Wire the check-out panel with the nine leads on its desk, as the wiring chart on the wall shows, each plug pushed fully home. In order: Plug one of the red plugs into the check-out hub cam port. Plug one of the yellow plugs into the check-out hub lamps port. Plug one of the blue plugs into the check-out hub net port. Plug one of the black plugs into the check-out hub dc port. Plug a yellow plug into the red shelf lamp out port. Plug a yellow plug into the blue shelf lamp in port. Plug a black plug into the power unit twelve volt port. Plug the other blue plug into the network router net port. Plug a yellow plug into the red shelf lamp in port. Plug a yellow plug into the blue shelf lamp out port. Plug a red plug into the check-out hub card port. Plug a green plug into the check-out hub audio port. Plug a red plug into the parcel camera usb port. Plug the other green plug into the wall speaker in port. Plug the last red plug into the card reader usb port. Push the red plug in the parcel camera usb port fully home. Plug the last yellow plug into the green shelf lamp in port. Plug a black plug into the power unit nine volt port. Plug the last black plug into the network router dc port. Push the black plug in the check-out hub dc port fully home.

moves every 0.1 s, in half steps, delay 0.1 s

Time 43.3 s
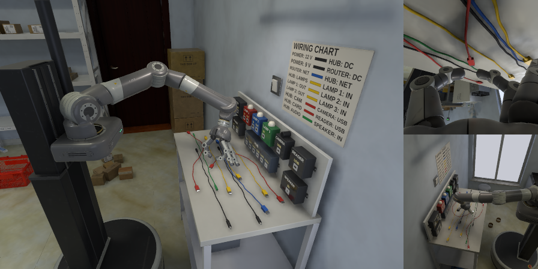C526 R515657494472586458578496438023t500476658i530625657m500522660r470624657e444556531

R500536500
R500526498
R500520500
R500514500i500499501
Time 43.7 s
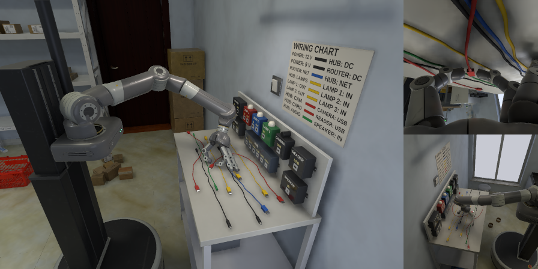C526 R515665494473586458580495440023t500476658i530626656m500522660r470624657e445561532

R500510500i500498501
R500510500502498502500
Rt500500501i500498502
Ri500496503
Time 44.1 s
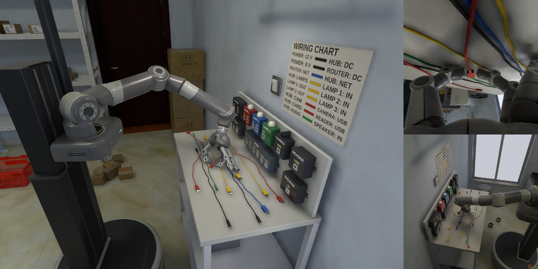C526 R515665494475587458580494440022t500476657i530625656m500522660r470624657e445562532

Rt500500502
Rt500503501i500499501m500496500
Rt500504501m500495500
Rm500495500
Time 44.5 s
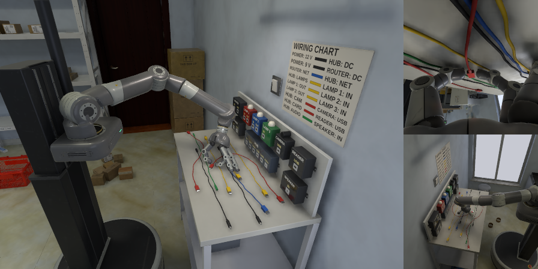C526 R515665494474587458580495440020t500477657i530627655m500520660r470624657e445561532

Rt500503501m500495500
Rt500503501m500495500
Rm500495500
Rt500503501m500495500
